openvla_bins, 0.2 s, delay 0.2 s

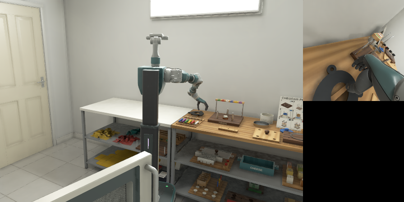R 540 86 2458, 7 97 22, 99 -5 -12, 56, tips 15 12 124, 21 82 126, 4 82 125, -12 83 122, -27 85 109. Base. Camera 1523, 1 -97 -23

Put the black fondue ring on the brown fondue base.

128 132 129 128 128 128 148 128 128 128 128 128 128 128 128 128 128 128 128 128 128 128 128 128 128
